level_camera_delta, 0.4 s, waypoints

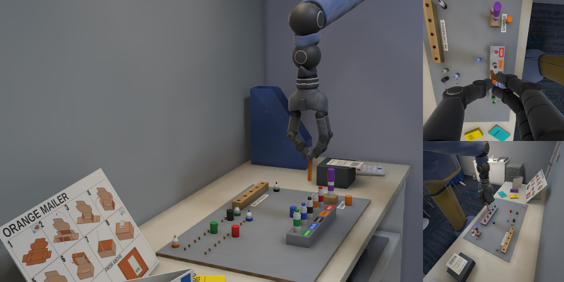R 262 381 1477, 4 100 -2, 87 -5 -49, 0, tips 0 -12 176, 15 12 179, -15 7 176. Base. Camera 603, -1 23 97, 100 3 0

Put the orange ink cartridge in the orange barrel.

R506527487499496500500t500505498i500492497m500500500 B500500500
